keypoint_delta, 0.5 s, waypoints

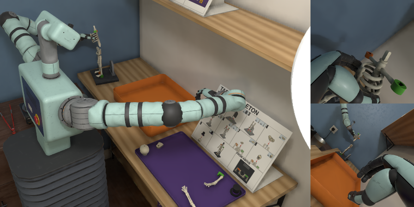R 213 796 1154, -28 87 41, -49 -50 72, 30, tips 13 18 105, 18 61 105, 4 61 105. L -344 761 1760, 99 11 6, 9 -31 -95, 56, tips 13 -6 104, 18 -74 105, 3 -76 105. Base. Camera 1059, 1 57 82, 100 -2 0

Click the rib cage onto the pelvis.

R500500500501503496497499503t500500500i501499500m500500500 L505490508488583572462534545t501479497i499514500m500508500 B500500500
